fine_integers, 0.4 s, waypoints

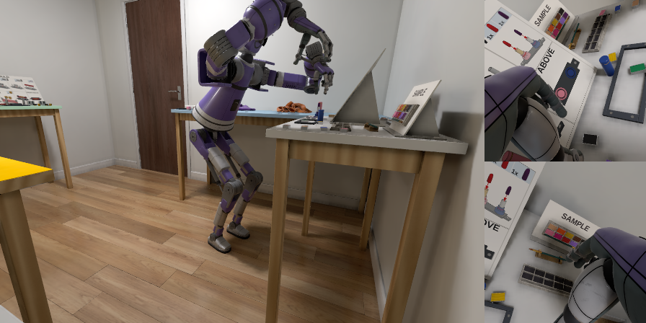R 562 -204 1076, 0 0 -100, 100 0 0, 96, tips 15 -12 123, 21 106 124, 4 106 125, -13 107 122. L 506 70 982, -1 1 -100, -86 52 1, 30, tips 14 -16 124, 15 -78 125, 7 -43 74, -10 -40 66. Base. Camera 910 -1029 929, -60 76 -26, 78 62 2
56213,-20370,107602,22220,22198,-62,9600,1494,-1204,12306,2112,10564,12424,394,10632,12533,-1255,10668,12163,50639,7050,98191,15407,-27312,-149,3002,1439,-1570,12397,1471,-7808,12536,671,-4335,7409,-1033,-4022,6555,0,0,0

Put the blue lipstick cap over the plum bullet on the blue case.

56211,-20371,107581,22224,22208,-53,9600,1492,-1200,12307,2112,10562,12425,393,10631,12533,-1256,10666,12164,56832,-7491,96495,12307,-28880,11,2985,1450,-1546,12398,1475,-7813,12534,669,-4336,7419,-1032,-4022,6565,9,2,-1
